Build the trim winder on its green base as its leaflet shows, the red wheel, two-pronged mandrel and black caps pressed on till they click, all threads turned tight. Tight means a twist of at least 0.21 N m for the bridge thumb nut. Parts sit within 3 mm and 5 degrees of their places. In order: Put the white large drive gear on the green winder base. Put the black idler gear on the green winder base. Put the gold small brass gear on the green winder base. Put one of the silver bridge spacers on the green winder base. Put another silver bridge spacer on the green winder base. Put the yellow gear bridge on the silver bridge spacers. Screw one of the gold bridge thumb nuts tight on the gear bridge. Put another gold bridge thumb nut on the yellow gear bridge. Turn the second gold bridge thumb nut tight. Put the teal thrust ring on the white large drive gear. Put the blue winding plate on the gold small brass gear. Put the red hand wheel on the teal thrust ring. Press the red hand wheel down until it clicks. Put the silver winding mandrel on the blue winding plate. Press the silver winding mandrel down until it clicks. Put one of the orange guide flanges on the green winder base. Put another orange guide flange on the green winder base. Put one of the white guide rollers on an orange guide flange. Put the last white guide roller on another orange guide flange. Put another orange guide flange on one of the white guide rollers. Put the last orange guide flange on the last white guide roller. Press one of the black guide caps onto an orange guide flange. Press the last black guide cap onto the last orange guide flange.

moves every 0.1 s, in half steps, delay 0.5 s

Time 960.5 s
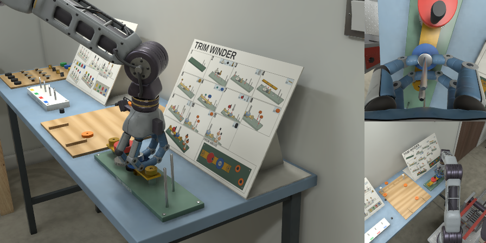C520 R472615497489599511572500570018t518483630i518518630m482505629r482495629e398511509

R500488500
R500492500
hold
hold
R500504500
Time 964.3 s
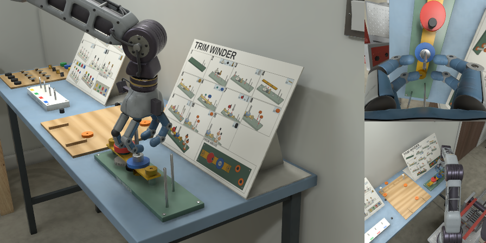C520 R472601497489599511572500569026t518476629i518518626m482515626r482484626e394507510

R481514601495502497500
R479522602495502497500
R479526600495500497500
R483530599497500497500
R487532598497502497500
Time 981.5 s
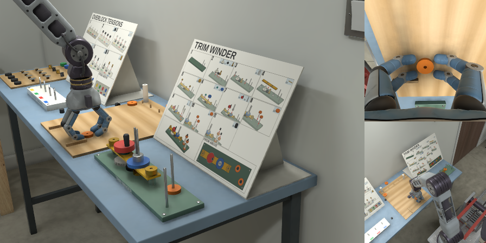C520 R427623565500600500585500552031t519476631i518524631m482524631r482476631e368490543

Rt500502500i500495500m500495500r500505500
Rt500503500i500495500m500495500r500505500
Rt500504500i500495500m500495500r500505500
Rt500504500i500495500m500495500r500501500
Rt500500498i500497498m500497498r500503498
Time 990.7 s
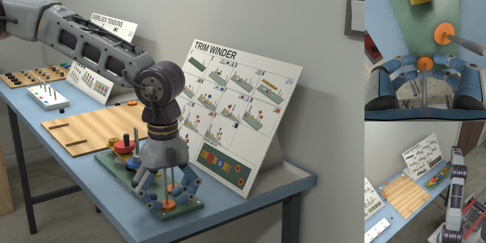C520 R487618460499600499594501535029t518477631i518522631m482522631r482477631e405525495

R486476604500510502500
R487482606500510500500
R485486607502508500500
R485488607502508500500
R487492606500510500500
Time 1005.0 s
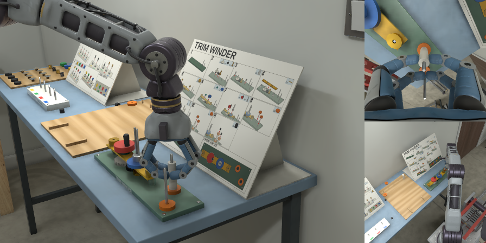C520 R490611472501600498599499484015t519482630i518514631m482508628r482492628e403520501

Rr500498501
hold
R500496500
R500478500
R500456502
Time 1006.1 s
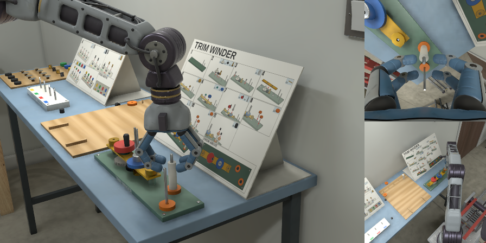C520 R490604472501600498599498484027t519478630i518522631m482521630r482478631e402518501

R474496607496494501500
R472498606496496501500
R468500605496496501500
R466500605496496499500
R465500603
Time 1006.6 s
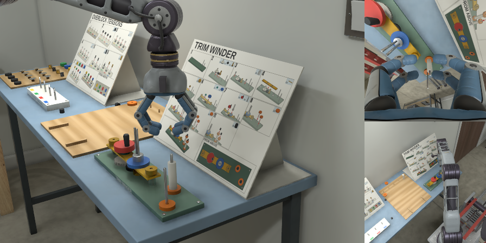C520 R487594494498600490600501494027t519478630i518522631m482521630r482478631e398511513

R465500603498498500500
R463502604498496500500
R465500603
R468498605500498500500
R472498606498498500500
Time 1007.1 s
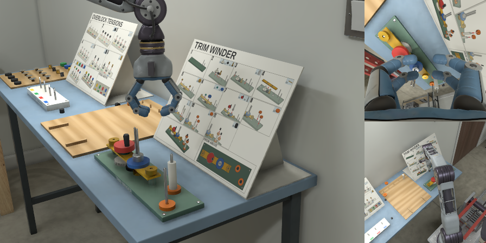C520 R479593523499599486600501498027t519478630i518522631m482521630r482478631e390502527

R483496607
R495496606
R518494601500498500500
R543498592
R566510570
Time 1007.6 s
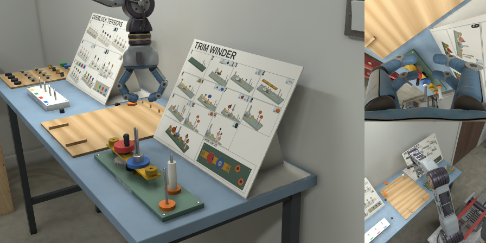C520 R470593550500599484600500501027t519478630i518522631m482521630r482478631e384498539

R579526547
R569542522500498500500
R548550505
R526542496500500498500
R511530495
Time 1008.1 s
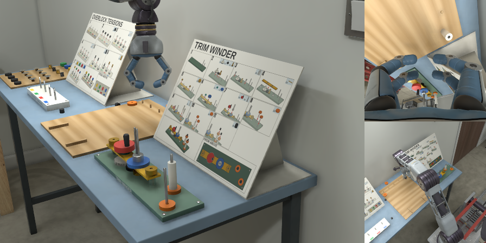C520 R474592577500599483600500502027t519478630i518522631m482521630r482478631e388504552

R503514497
hold
hold
hold
hold
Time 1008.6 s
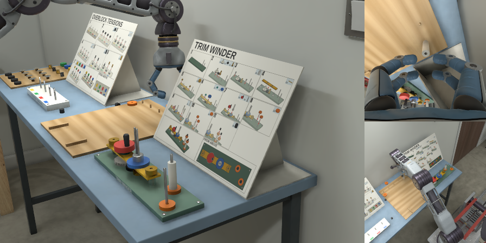C520 R488602581500598482600500502027t519478630i518522631m482521630r482478631e401520558

hold
R499514496
R501528494
R501534494
R501530496
R501524498
R500518498
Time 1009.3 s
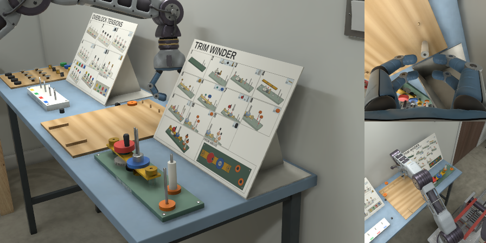C520 R488604580501598483600500502027t519478630i518522631m482521630r482478631e402521558

hold
hold
hold
Rt500504500i500496500m500497501r500503500
Rt500507501i500493500m500494501r500507500
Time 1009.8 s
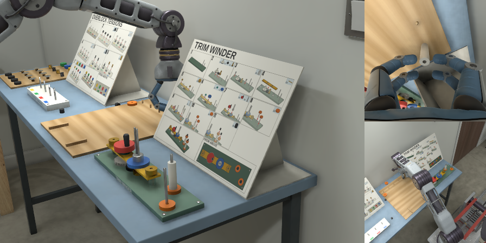C520 R488612579500598482600500502027t519478630i518522631m482521630r482478631e403522558

Rt500510500i500490500m500490500r500510500
Rt500501499i500497498m500497498r500503498
Rt500505496i500489494m500490494r500510494
Rt500511492i500481487m500484488r500517488
Rt500515491i500479486m500480487r500520487
Ri500480487m500486492r500514492
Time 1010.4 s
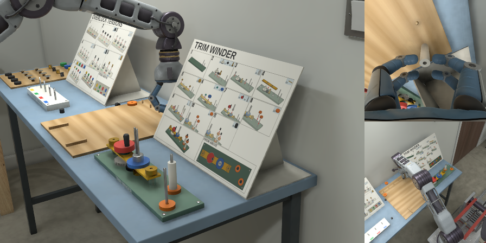C520 R488612579500598483600500502021t519482630i518519631m482519631r482480631e403522558

Rt500516491i500477487m500485493r500514493
Ri500477486m500485492
Ri500477486m500486492
Rt499513492i500479487m500488492r500512492
Rt499511493i500482489m500491494r500510494
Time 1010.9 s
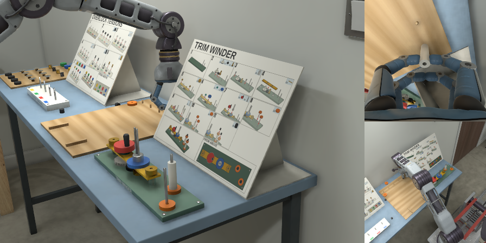C520 R488612579500598483600500502012t519486629i518514629m482507624r482493624e403522558

R500490500t499509495i500485491m500494496r500507496
R499472502t500508496i500487493m500495497r500505497
R490446502t500507496i500488494m500496498r500504498
R478424503i500489494m500497498r500503498
R460416497t500506497m500498499r500502499
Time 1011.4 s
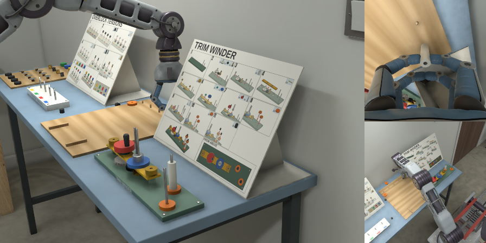C520 R488612579500598483600500502011t519486630i518514630m482506627r482493627e403522558

R439420486i500490495
R427428470
R421442455
R424454440m500499499r500501499
R429464427
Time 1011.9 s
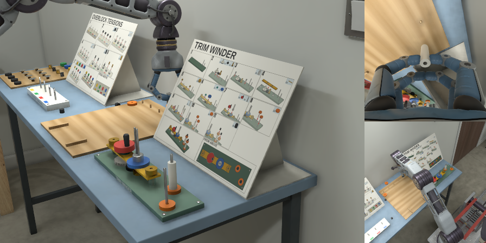C520 R486602580501598483600500502011t518486630i518514630m482506627r482493627e400518557

R440474414
R450480405
R465486397
R478490394
R490494391
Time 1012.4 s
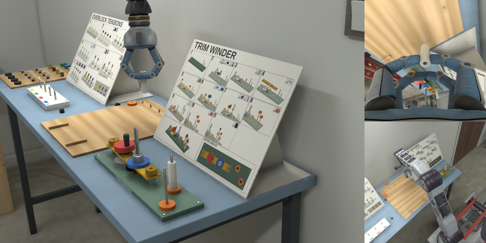C520 R467584570501598483600499502011t518486630i518514630m482506627r482493627e381498549

R500498391m500498499r500503499
R510500390500500500500
R519502392
R526502393
R530504396
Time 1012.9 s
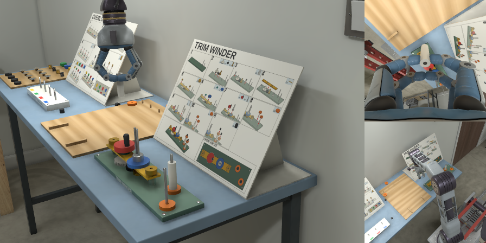C520 R455579544501599483600500502011t518486630i518514630m482506627r482493627e367488536

R535504397
R539504398
R541504397
R543506399
R548506400500500500500
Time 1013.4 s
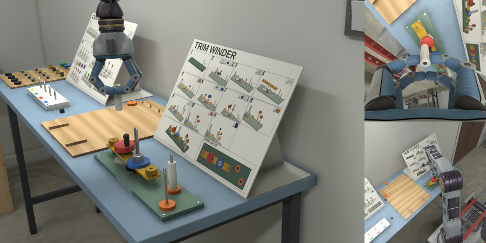C520 R459579515500599484600500502011t518486630i518514630m482507627r482494627e368488526

R548506402
R551508403
R551508405i499490495r500501499
R547510413
R541510424498500499500
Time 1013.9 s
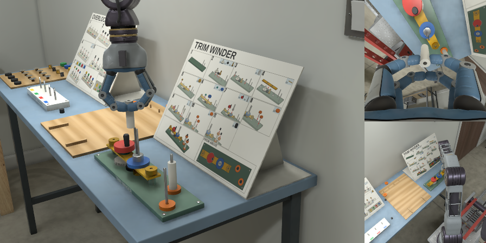C520 R469580487500599484600500502011t518486630i518514630m482507627r482494627e379495516

R532510445
R521510466498498499500
R510508481
hold
Ri499490495r500502499
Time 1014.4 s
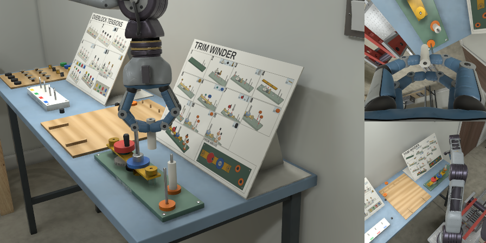C520 R482582462499599484600501502011t518486630i518514630m482506627r482493627e394509503

Ri499490495
Ri499490495
Ri499490495
Ri499490495
Ri499490495
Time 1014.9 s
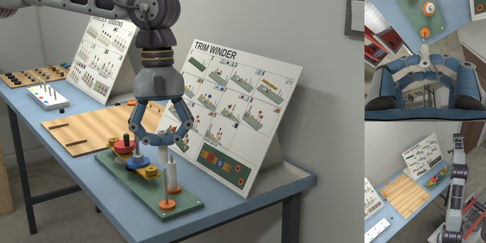C520 R487585453500599483600500503011t518486630i518514630m482506627r482493627e399516498

Ri499490495
Ri498490495
Ri498490495
Ri498490495
R501506504i498490495
R500516510503500497500i498490495
R498518511505500497500i498490495
R498514507i498490495
R501510504i498490495
R500508502i498490495
R500510500i498490495
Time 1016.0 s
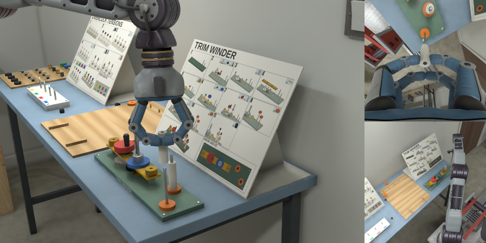C520 R488585454501599483600500503011t518486630i518514630m482506627r482493627e399516498

R500510500i498490495
R500508500i498490495
Ri498490495
Ri498490495
Ri498490495
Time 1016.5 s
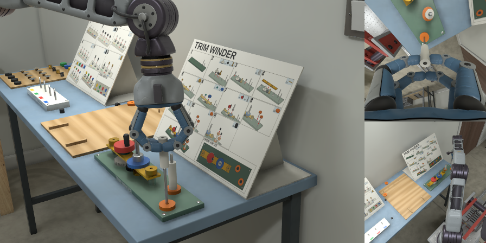C520 R487589455502599485600499503011t518486630i518514630m482506627r482493627e399515498

Ri498490494
R500512500i498490494
R500530500i498490495
R500548500i498490495
R500556500i498490495
R500558500i498490494
R500554500i498490494
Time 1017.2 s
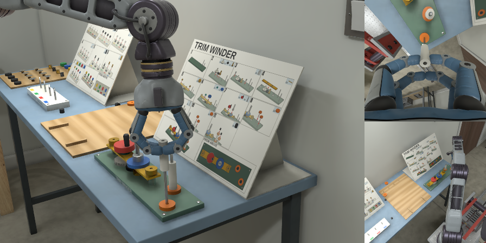C520 R487590455502599485600499503011t518486630i518514630m482506627r482493627e399515498

R500546500i498490495
R500532498i498490495
R500516498i497489495
R500506500i497489494
Ri497489494
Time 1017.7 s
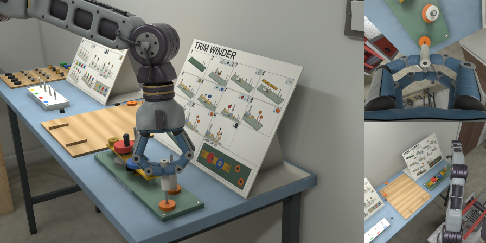C520 R487602455502599485600499503011t518486630i518514630m482506627r482493627e401518497

Ri497489494
Ri497489495m500497499r500503499
R500500500500502500500t500503498i499494497m500499499r500501499
Rt500499500i500499500m500501500r500499500
R500502500500502500500i500501500
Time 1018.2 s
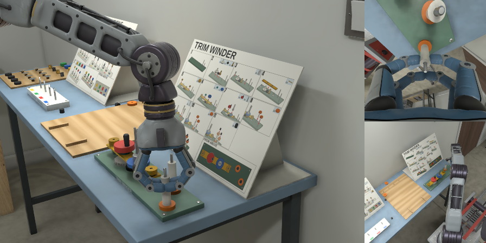C520 R487610455502599485600498503011t518486630i518514630m482506627r482493627e402520497

Rm500501500r500499500
Rt500499500i500501500m500501500r500499500
Ri500501500m500502500r500498500
Rt500495500i500505500m500505500r500495500
Rt500491502i500509500m500511502r500489502
Rt500494500i500507500m500511503r500489503
Rt500498500i500503500m500509503r500491503
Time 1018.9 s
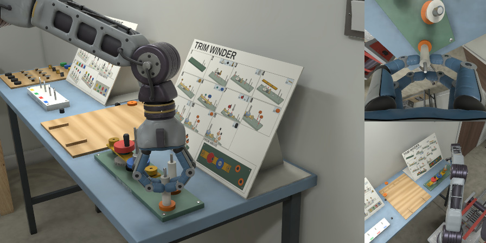C520 R487610455502599485600498502015t518484630i518516631m482508627r482492627e402520497

Rm500505502
Ri500499500
Rt500498500i500501500m500504501r500497501
R500492500500502500500
R500472500500500500500
R501448504500498500500r500498500
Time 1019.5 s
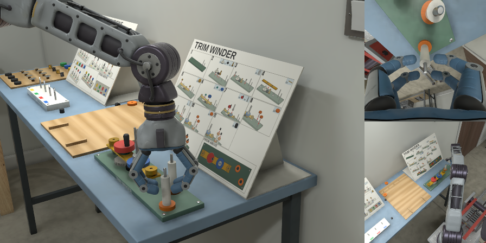C520 R487610455502599485600498502029t518477631i518523631m482520630r482480630e402520497

R496428519500492500500r500499500
R492424543502488500500
R485440574502484501500
R482464595502480501500
R480478606502478501500
R479488608502480501500
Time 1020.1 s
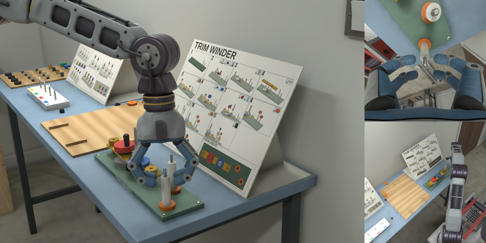C520 R487604455502599485600498502031t518476631i518524631m482524631r482477631e401518497

R479496610502480501500
R479500610502478501500
R479504610505478503500
R479506610505480503500
R479510608502480501500
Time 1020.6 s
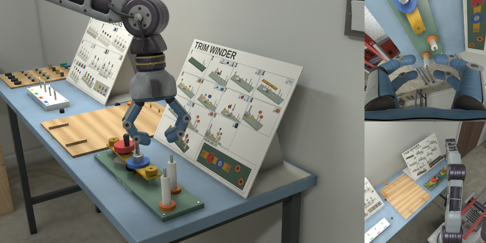C520 R483590475504599487598499518032t518476631i518524631m482524631r482476631e393506508

R479512608502478501500
R479514608502478501500
R479516608505480503500
R479518608505480503500
R481518608502478501500
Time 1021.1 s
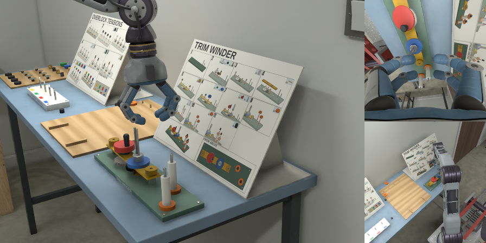C520 R478591505504599490593499536032t518476631i518524631m482524631r482476631e386499520

R481518608502478501500
R478520606502478501500
R478522606502480501500
R479522608503480503500
R481524608503478503500
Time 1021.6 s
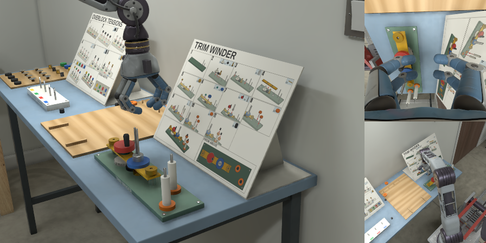C520 R472595534504600493584500554032t518476631i518524631m482524631r482476631e382496532

R481524608502478501500
R480522606502480501500
R478522606503480503500
R478524606503478503500
R481524608504478501500
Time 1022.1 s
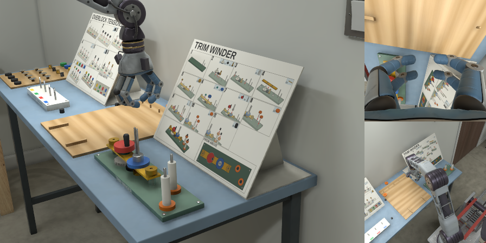C520 R466600563504600495572501570032t518476631i518524631m482524631r482476631e381497543

R481524608502480501500
R479522608502480501500
R478522606503478503500
R481520601503480503500
R484518588502482501500
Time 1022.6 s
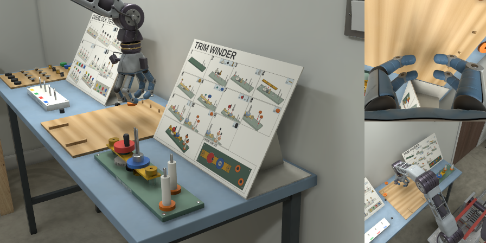C520 R461606592502600497556501583032t518476631i518524631m482524631r482476631e383502557

R486512571502486500500
R491510547502490500500
R494508528
R498502511500498502500
hold
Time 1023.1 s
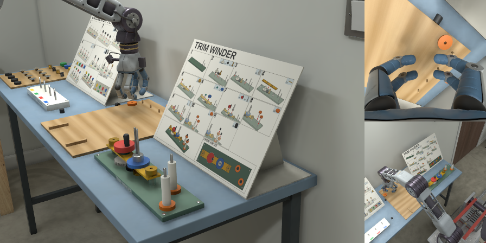C520 R455612621500600499540501592032t518476631i518524631m482524631r482476631e385511572

hold
hold
hold
hold
hold
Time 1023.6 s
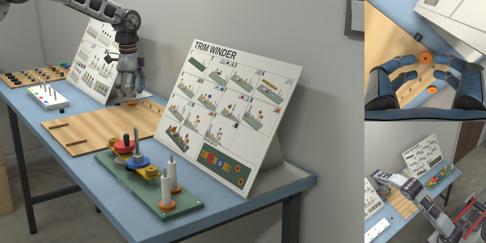C520 R453615633500600499532500595032t518476631i518524631m482524631r482476631e385515578

R500516500
R499530502
R499534502
R500528500
R500524500
R500520500
hold
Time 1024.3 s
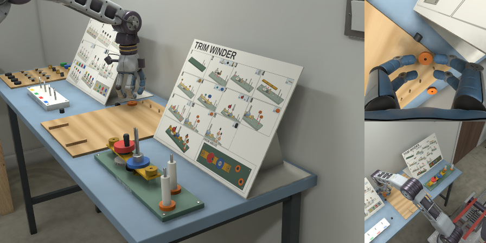C520 R453617633500600500532500595032t518476631i518524631m482524631r482476631e385516578

hold
hold
Rt500502500i500498500m500498500r500502500
Rt500506500i500495500m500495500r500505500
hold
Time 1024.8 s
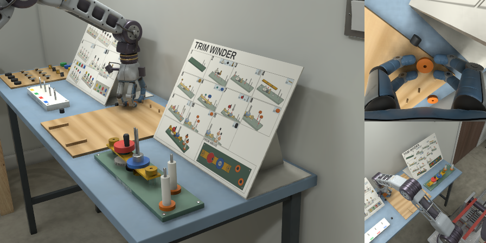C520 R453624633500600500532501595032t518476631i518524631m482524631r482476631e387519580

Ri500495500m500495500r500505500
Rt500502500i500495500m500495500r500505500
Rt500502500i500495500m500495500r500505500
Rt500503500i500495500m500495500r500505500
Rt500503500i500495500m500495500r500505500
Rt500504500i500495500m500494500r500505500
Rt500504500i500500499m500494500r500501500
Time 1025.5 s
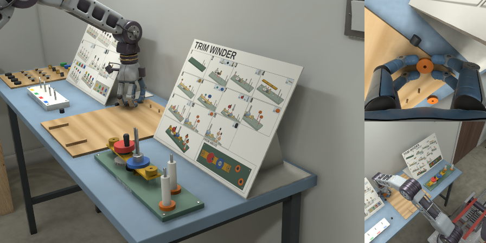C520 R453624633500600500532500595021t518481631i518518631m482519631r482482631e387519580

Rt500499499i500500499m500494499r500500499
Rt500501498i500495497m500496497r500504497
Rt500504497i500491496m500493495r500508496
R500502498t500507496i500488495m500490494r500512494
Rt500506497i500492496m500493496r500509496
